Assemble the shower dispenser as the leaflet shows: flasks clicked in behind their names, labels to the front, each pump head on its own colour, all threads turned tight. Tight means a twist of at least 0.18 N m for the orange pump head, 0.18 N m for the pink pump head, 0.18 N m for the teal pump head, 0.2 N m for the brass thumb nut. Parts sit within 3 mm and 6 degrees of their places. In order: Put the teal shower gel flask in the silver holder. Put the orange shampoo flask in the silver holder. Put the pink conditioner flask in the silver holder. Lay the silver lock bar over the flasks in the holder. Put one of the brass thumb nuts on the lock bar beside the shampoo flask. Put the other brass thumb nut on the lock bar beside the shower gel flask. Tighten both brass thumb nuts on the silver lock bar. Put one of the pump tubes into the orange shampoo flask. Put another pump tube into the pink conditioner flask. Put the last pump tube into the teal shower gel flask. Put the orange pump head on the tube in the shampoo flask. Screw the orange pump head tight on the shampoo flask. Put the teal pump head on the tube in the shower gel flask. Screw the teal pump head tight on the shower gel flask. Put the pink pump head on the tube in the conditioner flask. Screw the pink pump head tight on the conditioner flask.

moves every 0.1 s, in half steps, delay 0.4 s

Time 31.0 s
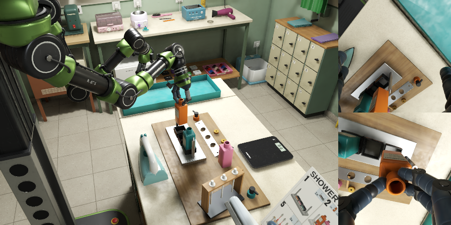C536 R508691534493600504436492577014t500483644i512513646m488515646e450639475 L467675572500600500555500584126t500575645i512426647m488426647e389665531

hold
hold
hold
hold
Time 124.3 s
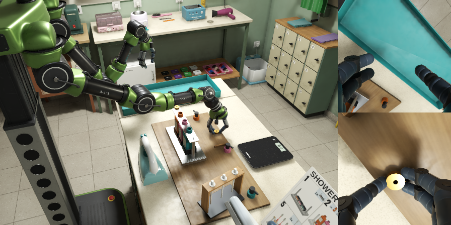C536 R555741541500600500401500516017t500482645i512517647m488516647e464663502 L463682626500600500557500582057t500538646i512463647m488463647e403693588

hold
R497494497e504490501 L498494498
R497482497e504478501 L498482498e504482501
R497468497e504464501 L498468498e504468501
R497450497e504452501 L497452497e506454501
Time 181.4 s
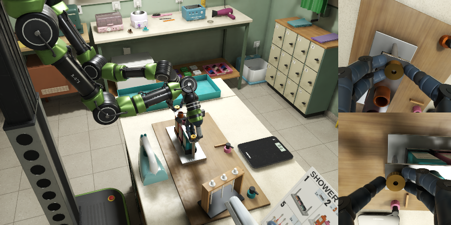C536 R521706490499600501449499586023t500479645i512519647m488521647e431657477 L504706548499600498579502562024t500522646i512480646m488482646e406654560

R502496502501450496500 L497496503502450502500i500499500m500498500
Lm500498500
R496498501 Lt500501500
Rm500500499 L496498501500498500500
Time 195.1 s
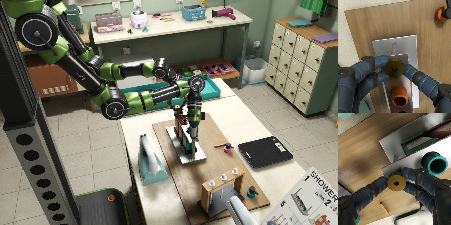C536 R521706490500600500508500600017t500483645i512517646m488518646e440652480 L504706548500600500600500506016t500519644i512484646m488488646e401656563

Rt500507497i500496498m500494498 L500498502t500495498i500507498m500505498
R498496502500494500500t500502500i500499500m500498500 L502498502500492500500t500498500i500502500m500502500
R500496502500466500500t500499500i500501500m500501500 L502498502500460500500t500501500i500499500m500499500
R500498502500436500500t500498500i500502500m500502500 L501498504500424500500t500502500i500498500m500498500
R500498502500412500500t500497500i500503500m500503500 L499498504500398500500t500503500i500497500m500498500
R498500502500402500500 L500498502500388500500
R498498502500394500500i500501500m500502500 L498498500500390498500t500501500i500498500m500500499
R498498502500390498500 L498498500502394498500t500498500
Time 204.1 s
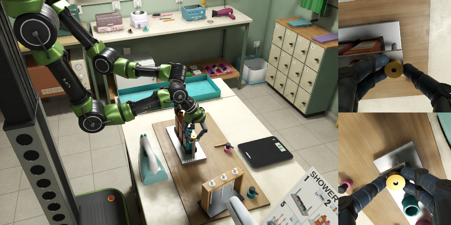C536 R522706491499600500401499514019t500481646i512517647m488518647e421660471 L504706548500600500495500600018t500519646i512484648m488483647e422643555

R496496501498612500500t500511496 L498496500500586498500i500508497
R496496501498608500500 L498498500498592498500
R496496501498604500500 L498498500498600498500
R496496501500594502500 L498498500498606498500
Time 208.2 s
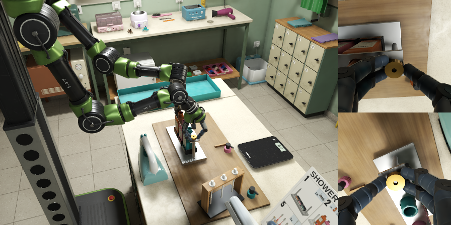C536 R521706491500600500400500505020t500480646i512516647m488518647e420661471 L504706548500600500489500599019t500520646i512484647m488484648e423643554

R498496502498616500500t500510497i500494498m500493498 L498498502500580498500i500506498m500506498
R498496502498612500500 L498498500500586498500
R498496502498608500500 L498498500500592498500m500506498
R498496502498604500500 L498498500500600498500
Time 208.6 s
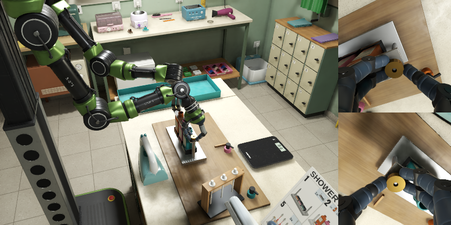C536 R521706490499600501419499559017t500482645i512515646m488518646e424659473 L504706548500600499525501597017t500519645i512484647m488485647e417647555

R498496502498596500500 L498498500498606498500t500491497i500507498
R498496502498568500500 L498498500498612498500t500490496m500507497
L500498500498608498500t500491497m500506498
R500496500500514502500 L500498500501578496500t500492497i500506498
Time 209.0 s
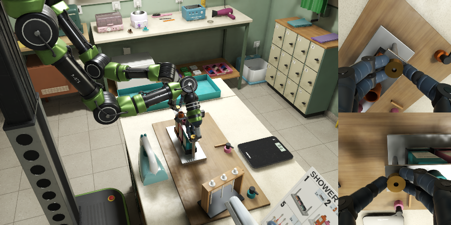C536 R521706490500600501471499596016t500483645i512515646m488517646e433656477 L504706548499600500569501572017t500519646i512484647m488485647e410652558

L500498500501542496500
hold
hold
hold
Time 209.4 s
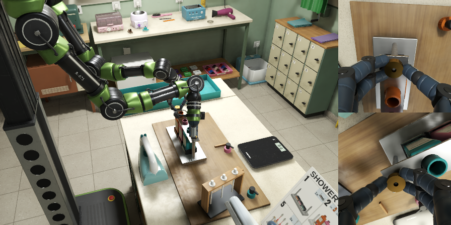C536 R521706490501600500507500600017t500483645i512515646m488517646e439652480 L504706548499600499598501517016t500518645i512484647m488485647e403655562

Lt500491497i500509497m500508497
Rt500505498i500497499m500496499 Lt500496499i500504499m500504499
R498496500500498498500t500501500i500499500m500500501 L498498500500498500500t500501500i500500501m500501500
R500496500500480498500t500498500i500501500m500502500 L498498502500478500500t500502500i500498500m500498500
R500496500500450500500t500497500i500503500m500503500 L498498502500442502500t500503500i500497500m500497500
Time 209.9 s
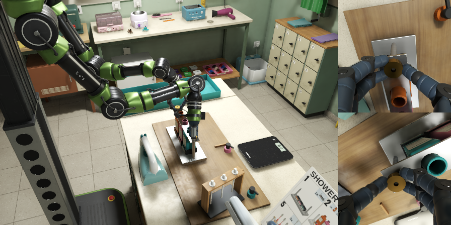C536 R521706490500600500508500600016t500483645i512515646m488518646e441652480 L504706548501600500600499506016t500518645i512483647m488484647e402656564

R500498500500424500500t500497499i500503499m500503499 L498500502500410500500t500503500i500496500m500496500
R498498500500406500500t500498500 L498498502500392500500t500503500
R496500499500398500500i500501500m500500499 L498498502500388500500t500501500i500497500m500496500
R496498501500392498500i500502500m500500501 L496498501502392500500
R498498502500388498500t500499500 L496498501502400500500
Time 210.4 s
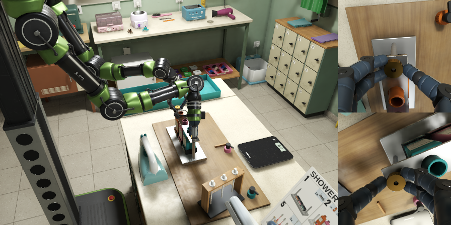C536 R521706490500600500498500600021t500480645i512518647m488520647e439653479 L504706548500600499598500518021t500520645i512482647m488482647e402656563

R500498502500384498500i500502500 L498498502502410500500
R500498502500382498500 L498498502502416500500
R498498502500380498500 L498498502502420500500m500500499
R498498500501402496500 L498498502500424500500i500500499m500501499
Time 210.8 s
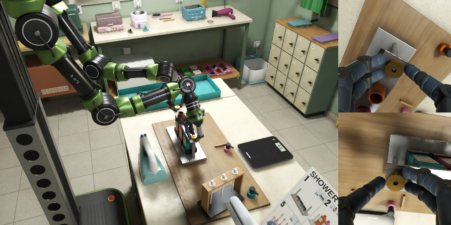C536 R521706490499600500444499583025t500478645i512520646m488521646e430657476 L504706548500600499569501572027t500522645i512478647m488478647e408652559

R500498500501438496500 L498498502500428500500
L497498503500442500500
R498498502 L497498503500464500500
hold
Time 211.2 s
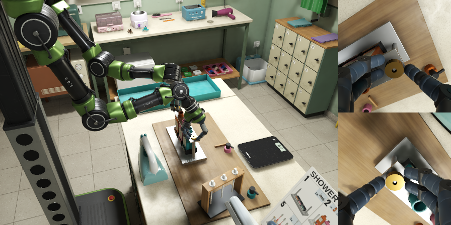C536 R521706491499600500404499528027t500478645i512521646m488521647e422660472 L504706548500600499524501597027t500522645i512478647m488477647e416647556

L496498501
hold
Lt500501500
hold
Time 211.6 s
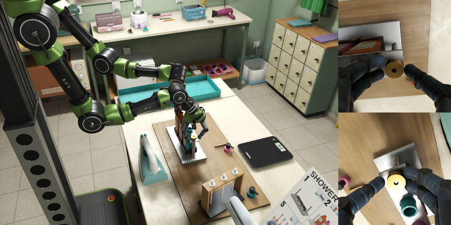C536 R522706491500600500400500501027t500478645i512521646m488521647e420661470 L504706548501600500489501599027t500522645i512478646m488478646e422643555

hold
Rt500504500i500496500m500494499 Lt500495500i500504500m500504500
R498498502498502500500 L498498502500502502500t500495500
Rt500504500i500496500 Lt500495500i500504500m500504500
R498498502500510500500t500499500i500496500m500500501 L498498502502506500500t500499500i500504500m500504500
R498498500500540500500i500496500m500501500 L498498502500524500500t500501500i500504500m500504500
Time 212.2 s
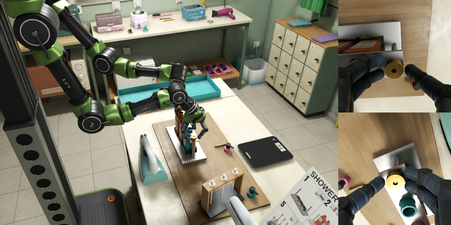C536 R522706491500600500400500501027t500478645i512521646m488521647e420661470 L504706548501600500487501599028t500523645i512478646m488478646e422643555

R498500500500576500500t500502499i500499499m500498499 L498498500500546500500i500504500m500499500
R498498500500604500500t500506498i500497498m500495498 L498500502500562500500t500497499i500501500m500501500
R498498502498616500500t500509497i500495498m500493498 L500500502500572500500t500492498i500502499m500503499
R498496502498618500500t500508498i500496499 L500500502500576498500t500490497i500504498m500506498
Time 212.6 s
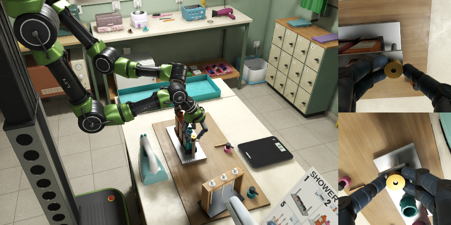C536 R522706491500600500400500503020t500480645i512518646m488518647e420661471 L504706548500600500488500599020t500519646i512482646m488482646e423643554

R498496502498616500500 L500498502500580498500t500492497i500503498m500505498
R498496500498612500500t500508498i500495499m500493498 L498498500500586498500i500505498
R498496500498608500500t500509497m500492497 L498498500500592500500t500492497i500506498m500505498
R498496500498604500500t500509497i500494498 L498498500498600500500t500491497i500507498m500506498
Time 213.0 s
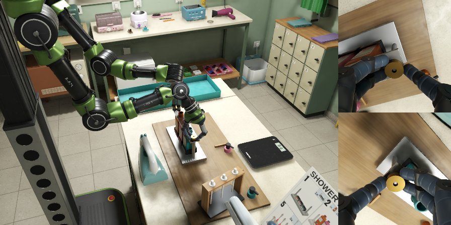C536 R521706490499600501414499552018t500481645i512516646m488517646e424659473 L504706548499600500519500598019t500519646i512483647m488483647e418646555

R498496502498596500500 L498498500498608498500t500490497m500507498
R498496500498566500500 L498498500498612498500i500508498
R498496500500536500500 L498498500498608498500
L498498502498578498500
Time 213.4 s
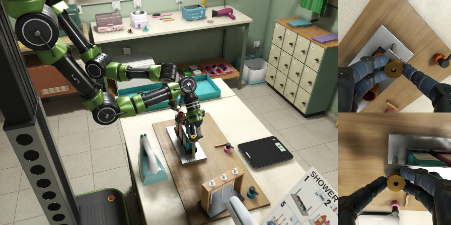C536 R521706490500600500464500593017t500482645i512516646m488517646e433656478 L504706548499600500564501577017t500518645i512483646m488484646e410651558

L498498502
hold
L498498502500504498500
hold
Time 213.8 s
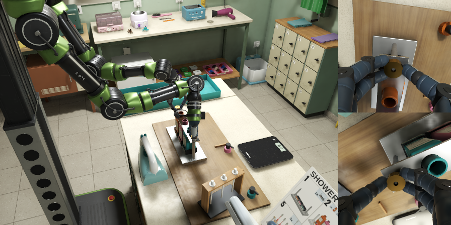C536 R521706490500600499507501600017t500482645i512516646m488517646e440652480 L504706548499600500597501524016t500518645i512483646m488484646e403655562

hold
hold
R498496500500498500500t500504499i500497499m500496499 L498498502500498500500t500495499i500504499m500504499
R498496500500492500500t500501500i500499500m500499500 L498498502500492500500t500499500i500501500m500501500
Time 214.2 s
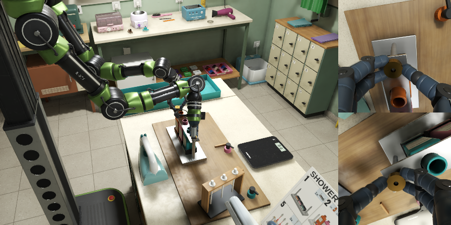C536 R521706490500600500508500600017t500483645i512516646m488517646e440652480 L504706548500600500600500506016t500517645i512483646m488484646e402656564

R500496500500466500500t500498500i500501500m500501500 L498498502500460502500t500501500i500498500m500499500
R500498500500436500500t500497500i500503500m500503500 L497498503500426502500t500503500i500497500m500497500
R500498502500412500500 L495498503500400500500t500503500i500496500m500497500
R498500502500402500500 L496498501502390498500
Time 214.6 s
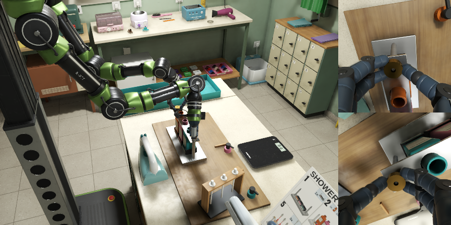C536 R521706490500600500508500600018t500482645i512516646m488518647e440652480 L504706548500600500600500506017t500518645i512483647m488483647e402656564

R498498502500394500500 L498498500502390498500m500498500
R498498500500390498500t500499500i500501500 L498498500502396498500
R498498500500384498500i500502500m500501500 L498498502502404500500
R498498500500382498500t500499500 L498498502502412500500t500500499
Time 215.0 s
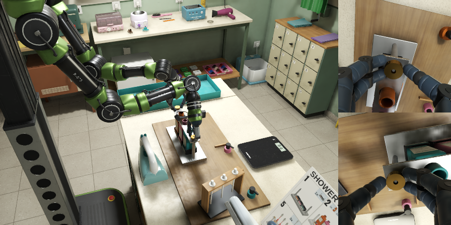C536 R522706490500600500472500596023t500479645i512519646m488520647e436654479 L504706549499600499589501546023t500521646i512480647m488480647e404655562

R498498502500382498500t500499500 L498498502500418500500
R498498502500388498500 L498498502500422500500
R500498502501420496500 L496498501500426500500
L498498502502432500500
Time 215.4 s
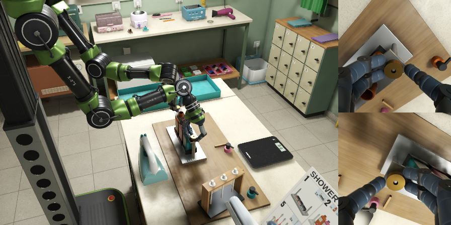C536 R522706490499600500419499559025t500478645i512521646m488521647e427658475 L504706548500600499547501588026t500522646i512479647m488479647e411651557

R498498502500484498500 L498498502502452500500
Lt500501501
hold
Lm500499500
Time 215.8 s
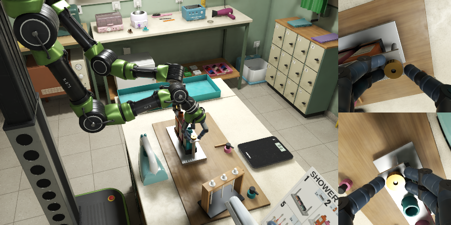C536 R522706491500600500400500505027t500478645i512521646m488522647e421660471 L504706548500600500503500600026t500522645i512479647m488479647e419645555

hold
hold
R498498500t500504500i500496500m500494499 Lt500494500i500505500m500505500
R498498500500502500500 L498498502498502500500
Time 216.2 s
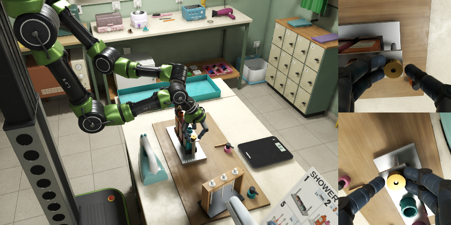C536 R522706491500600500400500501027t500478645i512521646m488522647e420661471 L504706549500600500487500599027t500523646i512479647m488479647e423642554

Rt500504500i500496500m500495500 Lt500494500i500505500m500505500
R498498500500510500500t500504500i500495500m500501500 L498498502498506500500t500499500i500505500m500505500
R496498499500540500500t500499500m500501500 L498498502500526500500t500496498i500503499m500503499
R496498499500576500500t500501500i500499500m500499500 L498498502500546500500t500492497i500506498m500505498
R496498501500604500500t500505499i500498499m500494499 L498498502500564500500t500488495i500508496m500508496
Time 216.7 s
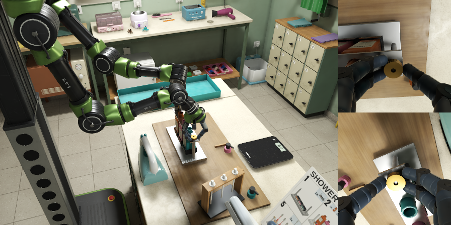C536 R522706491500600500400500502020t500481645i512518646m488518646e420661470 L504706549500600500487500599020t500519646i512482647m488482647e423642554

R498496502498616500500t500510497i500496498m500492498 L498498502500572500500i500508497
R498496502498618500500t500511496i500494498m500491497 L498498502500576500500t500489496i500509497m500508497
R498496502498616500500t500511496i500494498 L498496502500580498500
R498496502498612500500i500493498m500491497 L498496500498586498500
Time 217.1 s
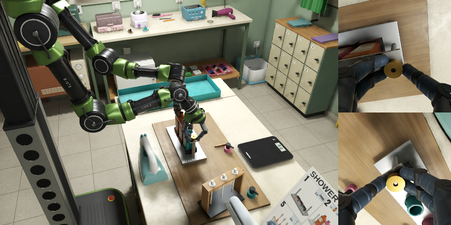C536 R521706490499600501404499528020t500480646i512516647m488519647e421660471 L504706548500600500504500600017t500518645i512483647m488483647e421644555

R498496502498608500500 L496496499498592498500
R498496502498604500500 L496498499498600498500
R498496502498596500500 L498498500500608498500
R500496500498566500500 L498498500498612498500
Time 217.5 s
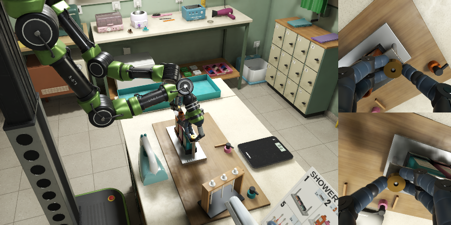C536 R521706490499600501443499582016t500483645i512515646m488517647e428658475 L504706548499600500547501588016t500517645i512483647m488484646e414649557

R500496500500536500500 L498496500498608498500
L498496502498578498500
L498496502
hold
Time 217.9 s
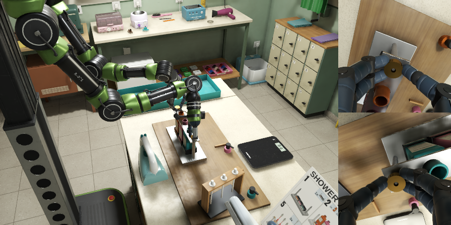C536 R521706490500600500499500600016t500483645i512515646m488517647e437653479 L504706548499600500589501547016t500517645i512484647m488484646e406654560

hold
R500496500
hold
R498498502500500500500
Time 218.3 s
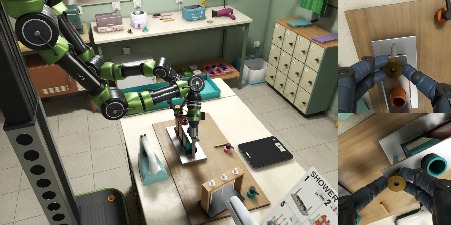C536 R521706490500600500509500600016t500483645i512515646m488517647e440652480 L504706548500600500600500507016t500517645i512484647m488484646e402656563

hold
hold
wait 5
R498496500t500507497i500495498m500493498 Lt500492498i500506498m500506499
R500496500500492500500t500502499i500499499m500498499 L496496501500494500500t500498499i500502499m500502499
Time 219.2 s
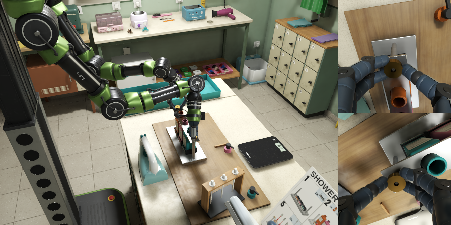C536 R521706490500600500509500600016t500483645i512515646m488517647e440652480 L504706548500600499600500506016t500517645i512484647m488483646e402656564

R500496500500466500500t500499500i500501500m500501500 L496498501500462500500t500501500i500499500m500499500
R500496500500436500500t500498500i500502500m500502500 L496498501500426500500t500502500i500498500m500498500
R500496500500412500500t500497500i500503500m500503500 L496498501500398500500t500503500i500496500m500497500
R498498500500400500500t500497500i500503500m500504500 L496498501502388500500m500497500
R498498500498394498500m500502500 L498498502502390500500
R498500500500390498500i500502500m500501500 L498498502502396500500
R498498502500386498500i500502500 L500498500502406500500i500499500
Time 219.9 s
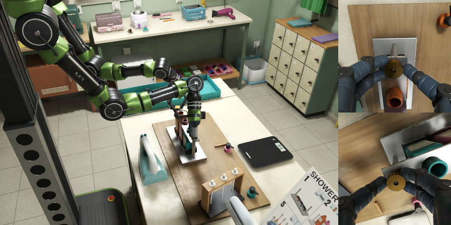C536 R521706490500600500492500600020t500481645i512517647m488519647e438653479 L504706548499600499597501524020t500520646i512483647m488482647e403656563

R498498502500382498500 L498498500502412500500t500501500
R498498502500380498500t500499500 L498498502502418500500
R498498502500388498500 L498498502502422500500
R500496500501420496500 L498498502502426500500
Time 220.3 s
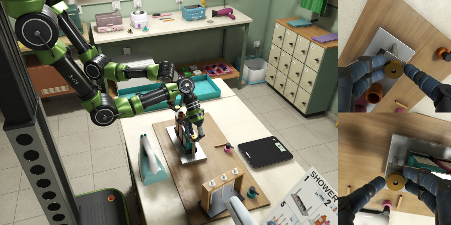C536 R521706490499600500437499578026t500478645i512520647m488522647e429657476 L504706548499600499564501577025t500522646i512479647m488479647e409652559

L498496502500432500500
R498498500500484498500 L495496503500452500500
hold
hold
